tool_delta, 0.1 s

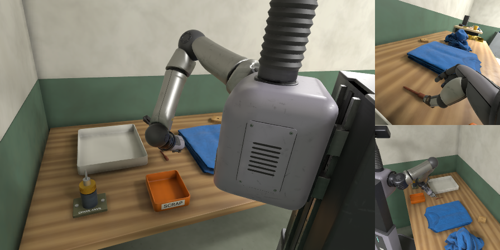R -34 461 767, -28 79 55, 89 0 46, 25, tips 13 12 105, 13 64 105, 5 36 63, -9 34 56. Base. Camera 526, 3 43 90, 100 -7 0

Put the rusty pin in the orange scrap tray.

R499499505500500500490t500508500i500495500m500500500r500500500 B500500500
